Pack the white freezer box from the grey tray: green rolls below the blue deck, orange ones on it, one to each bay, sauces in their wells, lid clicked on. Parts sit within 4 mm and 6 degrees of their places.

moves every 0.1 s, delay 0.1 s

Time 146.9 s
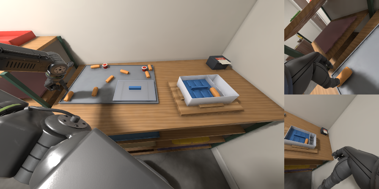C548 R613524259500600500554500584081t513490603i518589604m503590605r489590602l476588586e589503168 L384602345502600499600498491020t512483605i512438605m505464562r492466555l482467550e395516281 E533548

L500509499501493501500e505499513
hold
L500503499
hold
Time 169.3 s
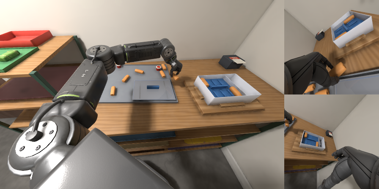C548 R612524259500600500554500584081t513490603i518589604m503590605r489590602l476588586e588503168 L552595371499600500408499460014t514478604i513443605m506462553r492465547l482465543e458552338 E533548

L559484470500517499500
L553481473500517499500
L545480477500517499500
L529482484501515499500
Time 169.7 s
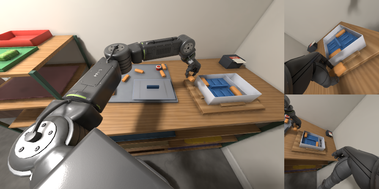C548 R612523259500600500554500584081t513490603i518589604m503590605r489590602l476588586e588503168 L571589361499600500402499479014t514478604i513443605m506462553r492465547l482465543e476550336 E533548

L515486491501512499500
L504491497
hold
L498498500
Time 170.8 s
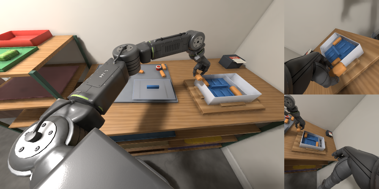C548 R612523259500600500554500584081t513490603i518589604m503590605r489590602l476588586e588503168 L577585359500600500400500492014t514478604i513443605m506462553r492465547l482465543e484549333 E533548

hold
hold
hold
B504495500
B512485500
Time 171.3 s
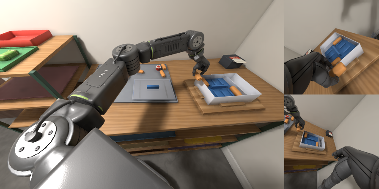C548 R612523259500600500554500584081t513490603i518589604m503590605r489590602l476588586e588503168 L577585359500600500400500492014t514478604i513443605m506462553r492465547l482465543e484549333 E533548

B522474500
L505502499t500488497r500499499 B529465500
B533460500
B532461500
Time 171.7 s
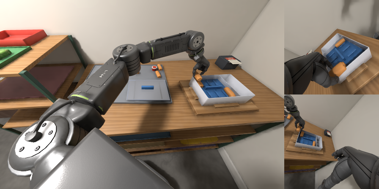C548 R613523259500600500554500584081t513490603i518589604m503590605r489590602l476588586e589503169 L577585359501600500400501492014t514478604i513443605m506462553r492464547l482465543e486549333 E533548

B526468500
B517479500
B507491500
hold
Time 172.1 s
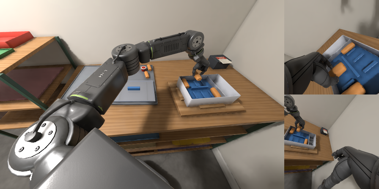C548 R612524259499600500554501584081t513490603i518589604m503590605r489590602l476588586e586502168 L576585359500600500400500492013t513478604i513443605m506462553r492464547l482465543e481549333 E533548

hold
hold
hold
hold
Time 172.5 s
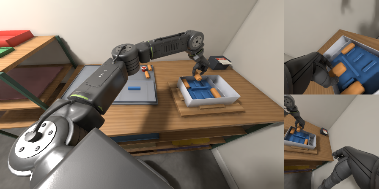C548 R612523259500600500554500584081t513490603i518589604m503590605r489590602l476588586e589503168 L577584359501600500400501492013t513478604i513443605m506462553r492464547l482465543e485549333 E533548

hold
L497498500500500500500
hold
hold
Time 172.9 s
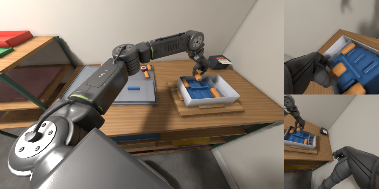C548 R612523259500600500554500584081t513490603i518589604m503590605r489590602l476588586e588503168 L577585359500600500400500492013t513478604i513443605m506462553r492464547l482465543e484549333 E533548

hold
L499508500500501500500
L498518500
L498528500500502500500
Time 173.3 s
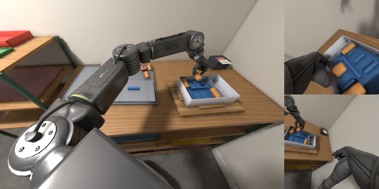C548 R612523259500600500554500584081t513490603i518589604m503590605r489590602l476588586e588503168 L577585359500600500400500493013t513478604i513443605m506462553r492464547l482465543e484550333 E533548

L498532500
L498531500
L498527499
L498518499
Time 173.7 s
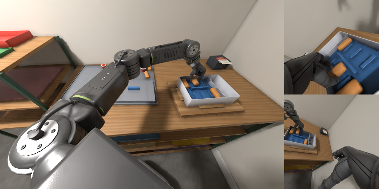C548 R612523259500600500554500584081t513490603i518589604m503590605r489590602l476588586e588503168 L577595359500600500400500494013t513478604i513443605m506462553r492464547l482465543e484555333 E533548

hold
hold
hold
hold
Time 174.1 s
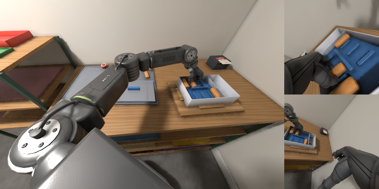C548 R612523259500600500554500584081t513490603i518589604m503590605r489590602l476588586e588503168 L576600359500600500400500494013t513478604i513443605m506462553r492464547l482465543e484558333 E533548

hold
Lt502491498i501509498
Lt500497499i500503499
Lt500501500i500499500
Lt500501500i500499500
Lt500502500i500498500
Lt500502500i500498500
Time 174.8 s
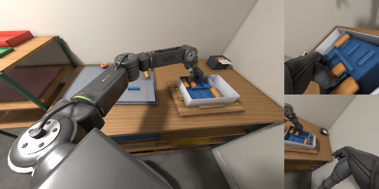C548 R612523259500600500554500584081t513490603i518589604m503590605r489590602l476588586e588503168 L576600359500600500400500494017t513481604i513440605m506462553r492464547l482465543e484558333 E533548

hold
Lm500501503r500501502l500501502
L499497500t500501500m500502506r500501503l501502503
L499487500m500502506r500502506l500501504
L495476499m500500505
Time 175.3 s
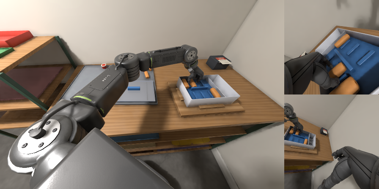C548 R612523259500600500554500584081t513490603i518589604m503590605r489590602l476588586e588503168 L577599359500600500400500494018t513482604i513439605m506464557r492465549l482467545e484557333 E533548

L478471498m500500504r500500503l500500501e478483507
L459473497501500500500r500500502l500500501
L442482497502500500500r500500502l500500501
L432491497
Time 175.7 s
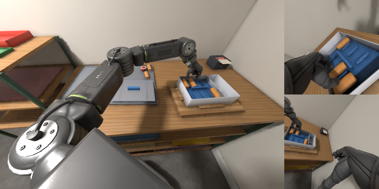C548 R612523259499600500554500584081t513490603i518589604m503590605r489590602l476588586e588503168 L569591359500600501400500494018t513482604i513439605m506464562r492466554l482466547e477553335 E533548

L429497497501500500500r500500501l501501502
L428499496501500500500r500500501l501501502
L428500496e430501495
L428500496501500501500e432501490
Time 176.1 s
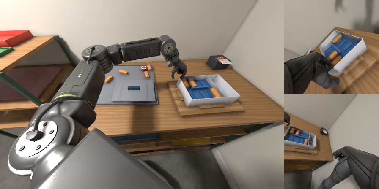C548 R612523259500600500554500584081t513490603i518589604m503590605r489590602l476588586e588503168 L547589358501600504400501494018t513482604i513439605m506464562r492466555l482467550e454552338 E533548

L428500496e434499485
L428500496501499501500e437503481
L428500496e438503476
L428500496501500501500
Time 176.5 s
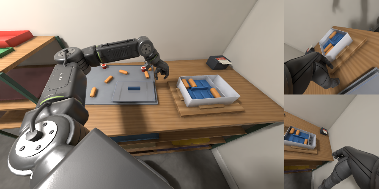C548 R613523259500600500554500584081t513490603i518589604m503590605r489590602l476588586e588503168 L523590357501600506400501493018t513482604i513439605m506464562r492466556l482467550e432553334 E533548

L428500496501500501500
L429500496
L429501496501500501500
L429500496501500501500
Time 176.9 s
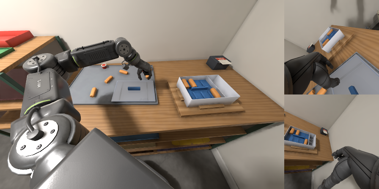C548 R613523259500600500554500584081t513490603i518589604m503590605r489590602l476588586e589503168 L500590356500600507400501493018t513482604i513439605m506464562r492466556l482467550e412554324 E533548

L428500496
L428500495501499501500
L429500495
L429500496501499501500e469502453
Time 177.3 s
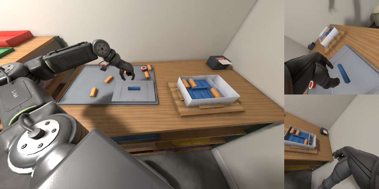C548 R613523259500600500554500584081t513490603i518589604m503590605r489590602l476588586e589503168 L477590355500600509400501492018t513482604i513439605m506464562r492466556l482467550e397555309 E533548

L429500496501500501500e473503455
L428500496501500501500e478504457
L429500496501500501500e483505457
L429502495501500501500e484502461
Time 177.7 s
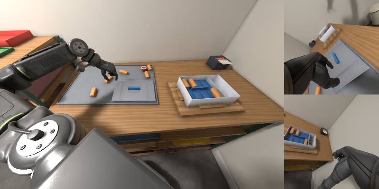C548 R613523259500600500554500584081t513490603i518589604m503590605r489590602l476588586e589502169 L453590354500599511400501492018t513482604i513439605m506464562r492466556l482467550e387555293 E533548

Re500500500 L430508495501500501500e488496464
L432515496501500501500e491489467
L441525497502499501500e494489475
L454532497e496494482
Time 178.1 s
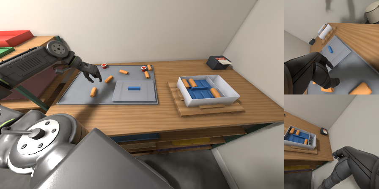C548 R613523259500600500554500584081t513490603i518589604m503590605r489590602l476588586e589502169 L431593353500599512400501492018t513482604i513439605m506464562r492466556l482467550e383555281 E533548

L471533498e497500488
L485528498501500501500
L495518499501500501500
hold
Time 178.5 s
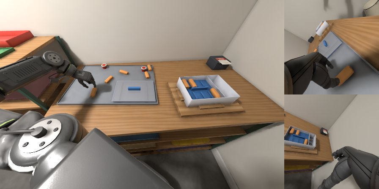C548 R613524259500600500554500584081t513490603i518589604m503590605r489590602l476588586e589503169 L421604353499599513400501491018t513482604i513439605m506464562r492466556l482467550e382554276 E533548

hold
hold
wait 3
L502499499
hold
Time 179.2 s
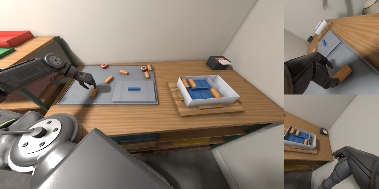C548 R613524259500600500554500584081t513490603i518589604m503590605r489590602l476588586e589503169 L421605353499599514400500491018t513482604i513439605m506464562r492466556l482467550e382554276 E533548

hold
L501500499
hold
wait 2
L499507498t500503500i500497500
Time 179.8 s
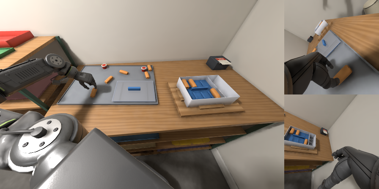C548 R613524259500600500554500584081t513490603i518589604m503590605r489590602l476588586e589503169 L421605353499599514400500491018t513482604i513439605m506464562r492466556l482467550e382554276 E533548

L499515497
L499521497
L499521498
L500514499
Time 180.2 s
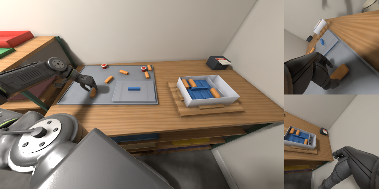C548 R613524259500600500554500584081t513490603i518589604m503590605r489590602l476588586e589503169 L421610352499599514400500491022t513485604i513436605m506464562r492466556l482467550e382555276 E533548

L500507499
hold
hold
hold
Lt500497500i500503500
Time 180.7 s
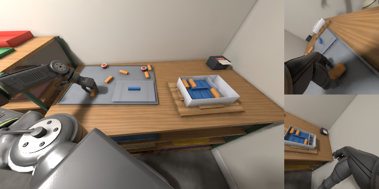C548 R613524259500600500554500584081t513490603i518589604m503590605r489590602l476588586e589503169 L421613352499599514400500491022t513485604i513436605m506464562r492466556l482467550e382555277 E533548

Lt500491500i500508500
Lt500488500i500512500
Lt500494500i500507500
Lt500497499i500504499r500500499
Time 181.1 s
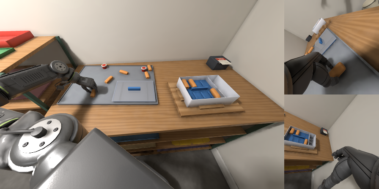C548 R613524259500600500554500584081t513490603i518589604m503590605r489590602l476588586e589503169 L421613352499599514400500491013t513479605i513442606m506464562r492466556l482467550e382555277 E533548

Lt501492498i502509497m500500498r500500497l500500498
L500498500t501489497i502511496m500500497
L501486500499500501500l501500498
L504471499499500502500t501486497i501512497m500500497r500500498l501499498
L517458497497500504500t501487497r500500498
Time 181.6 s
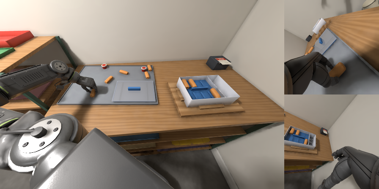C548 R613524259500600500554500584081t513490603i518589604m503590605r489590602l476588586e589503169 L421612352499599514400500491013t513479604i513443605m506464559r492466553l482467548e382555277 E533548

L531452496495500506500m500500497r500500498l500500498
L546454495494501507500
L556459494495501508500m500500497r500500498l500500498
L563466493495501507500
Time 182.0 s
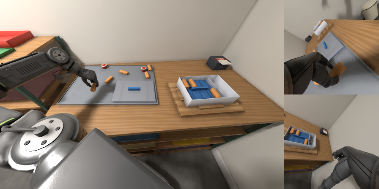C548 R613524259500600500554500584081t513490603i518589604m503590605r489590602l476588586e589503169 L429598352493599509401494491013t513479605i513443605m506464556r492466551l483467546e383552280 E533548

L566471492495500507500
L568477491495500506500m500499499r500499498l500499499
L568482491496501506500
L562488492497501505500
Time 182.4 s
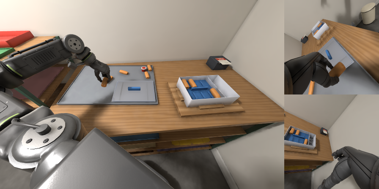C548 R613524259500600500554500584081t513490603i518589604m503590605r489590602l476588586e589503169 L450588349484599503402484493013t513478605i513443605m506463554r492466549l482466544e387551293 E533548

L553494493497501503500
L547497493497500502500m500499499r499499499l500499499
Re500501500 L550498493498500503500e531500538
L559498492498501504500e539494542
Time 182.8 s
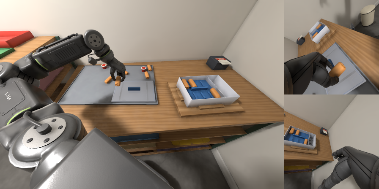C548 R613524259500600500554500584081t513490603i518589604m503590605r489590602l476588586e589503168 L469585347479598500402479494013t513478605i513443605m506462553r492465548l482465543e396554308 E533548

L567498492499501504500e549485545
L572498491499501505500e553478543
L572499490e556473537
L571499489500501503500e559467531
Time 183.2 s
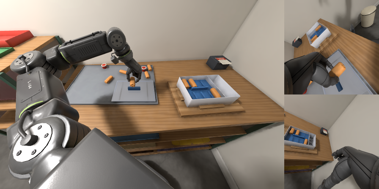C548 R613523259500600500554500584081t513490603i518589604m503590605r489590602l476588586e589502169 L490584344474596497404474496013t513478605i513443605m506462552r491464547l482465543e411550322 E533548

L571499490501500502500e562465525
L570499490502500501500e565468520
L571500491503500501500
L571500490503501500500
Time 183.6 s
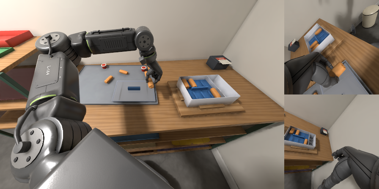C548 R613523259500600500554500584081t513490603i518589604m503590605r489590602l476588586e588503168 L513584342470595498405470496013t513478605i513443605m506462552r491464547l482465543e431539332 E533548

L571500490503501499500
L571500489504501499500
L571500489504500498500e569493498
L571500489505500498500
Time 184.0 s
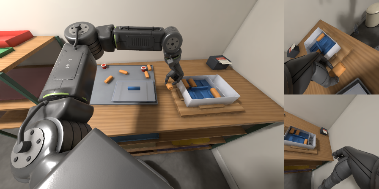C548 R612523259500600500554500584081t513490603i518589604m503590605r489590602l476588586e588503168 L537584339468595501405469496013t513478605i513443605m506462552r491464547l482465543e454534335 E533548

L570502490505500498500
L568504490506501497500
L554511492506501497500
L535517494506500497500
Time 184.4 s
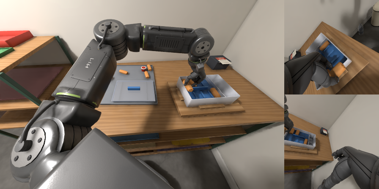C548 R612523259500600500554500584081t513490603i518589604m503590605r489590602l476588586e588503168 L560584336469595506405469494014t513478605i513443605m506462552r491464547l482465543e477533332 E533548

L516517497504500497500e515505496
L505511498
hold
hold
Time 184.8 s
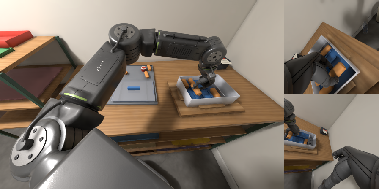C548 R612523259500600500554500584081t513490603i518589604m503590605r489590602l476588586e588503168 L569589335471595512404472493014t513478605i513443605m506462552r491464547l482465543e485534330 E533548

L499500500
hold
hold
hold
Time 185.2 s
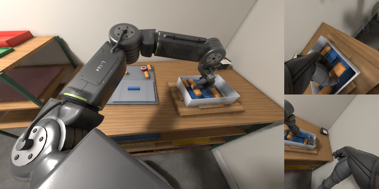C548 R612523259500600500554500584081t513490603i518589604m503590605r489590602l476588586e588503168 L570590335472595512404473493014t513478605i513443605m506462552r491464547l482465543e485534330 E533548

L497500500
L497500500
hold
L498499500
L498499500
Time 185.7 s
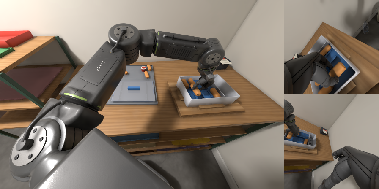C548 R612523259500600500554500584081t513490603i518589604m503590605r489590602l476588586e588503168 L569590335472595512404473493014t513478605i513443605m506462552r491464547l482465543e485535330 E533548

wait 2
L497510500
L496520500501500500500
L496526499
L496525499t500487497r500499500
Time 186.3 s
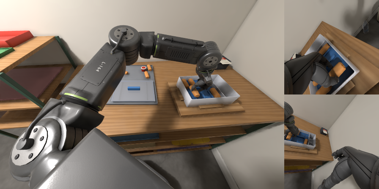C548 R612523259500600500554500584081t513490603i518589604m503590605r489590602l476588586e588503168 L568594335472595512404472493014t513478605i513443605m506462552r491464547l482465543e484536331 E533548

L497516499
hold
hold
hold
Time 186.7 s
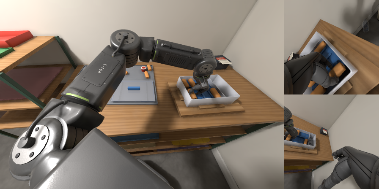C548 R612523259500600500554500584081t513490603i518589604m503590605r489590602l476588586e588503168 L568599335472595512404473493013t512479605i513443605m506462552r491464547l482465543e484539331 E533548

L499501500t500493499i501506499
Lt500499500i501500500
Lt500501500i500499500
Li500497500
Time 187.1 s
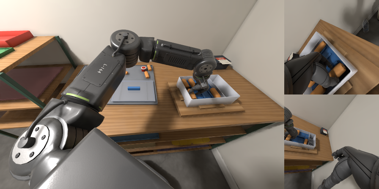C548 R612523259500600500554500584081t513490603i518589604m503590605r489590602l476588586e588503168 L568599335472595512404473493015t512481605i513443605m506462552r491464547l482465543e484539332 E533548

Lt500501499
Lt501501499i500495500
Lt500502500i499494501
Li499493501
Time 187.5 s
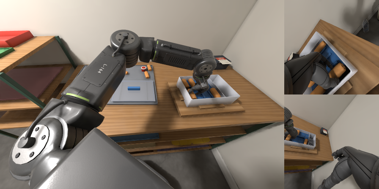C548 R612523259500600500554500584081t513490603i518589604m503590605r489590602l476588586e588503168 L568599335472595512404473493017t512482604i513443604m506462552r491464547l482465543e484539332 E533548

L499497499i499492501
L500491500t501503500i500491501
L499480500500501500500i500491501
L495468501502502499500i500497500
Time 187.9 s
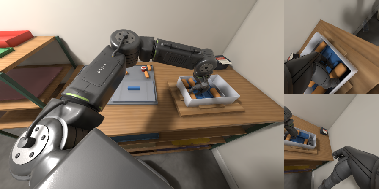C548 R612523259500600500554500584081t513490603i518589604m503590605r489590602l476588586e588503168 L568598335472595513404472493021t512483605i513436606m506462552r491464547l482465543e484539331 E533548

L482464505503504498500t500502500i500503500m500500501r500500501l500500501e479481502
L463467512504506497500t500499500m500501504r500502503l500501503e459482507
L446477519505507497500i500503500m500500505r500503504e442489511
L435487522505508496500m500500505r500500504l501502504e431497511
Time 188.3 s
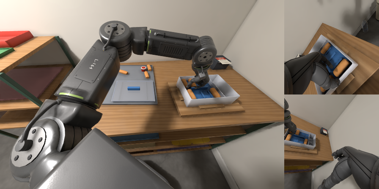C548 R612523259500600500554500584081t513490603i518589604m503590605r489590602l476588586e588503169 L561587338475595517403475497021t513484604i513438606m506463555r491465549l482465545e478533332 E533548

L431494524505508497500m499500505r500500503l500500503
L430498524504508497500
L430499524504507497500m500501503r500500502l500500501
L430500524504507497500m500500501l500500501e428516493
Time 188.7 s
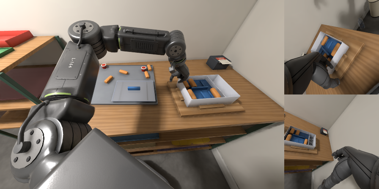C548 R613523259500600500554500584081t513490603i518589604m503590605r489590602l476588586e588503168 L540585346481595525402480504020t513483604i513438606m505463561r492466553l481466548e454533335 E533548

L429501524504507497500m500500501r500500502e429517487
L429501524504507497500m500500501e430517481
L429501524504508496500
L430500524504508496500r500501501
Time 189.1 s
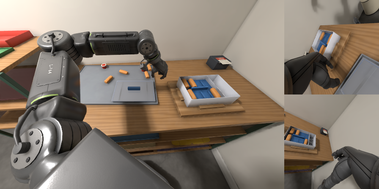C548 R613523259500600500554500584081t513490603i518589604m503590605r489590602l476588586e588503168 L517585354488594531402484511020t513483604i513438606m505463562r492466555l481466549e430539332 E533548

L430500524504508496500
L429500525504507496500
L429500525504507496500l501501501
L429500525504507496500
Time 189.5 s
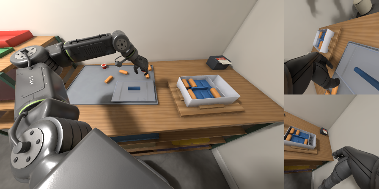C548 R613523259500600500554500584081t513490603i518589604m503590605r489590602l476588586e589503168 L495585362496593536403488520020t513483604i513438606m505463562r492467556l481466549e411547322 E533548

L429501524504507496500
L430501524504507496500
L430504524504507496500
L430507524504507496500
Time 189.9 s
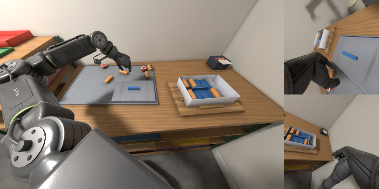C548 R613523259500600500554500584081t513490603i518589604m503590605r489590602l476588586e589503169 L472585371504591540404493527020t513483604i513438606m505463562r492467556l482467550e399553311 E533548

L431514524504507496500
L433521523503507496500
L439529521503507496500
L448537518503507496500
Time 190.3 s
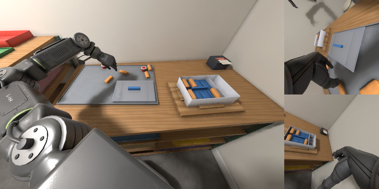C548 R613523259500600500554500584081t513490603i518589604m503590605r489590602l476588586e589503169 L450590379513589543407497535020t513483604i513438606m505463562r492467556l482467550e394556305 E533548

L462540513504506496500
L478536507503505497500
L490526502502503498500
L496514499
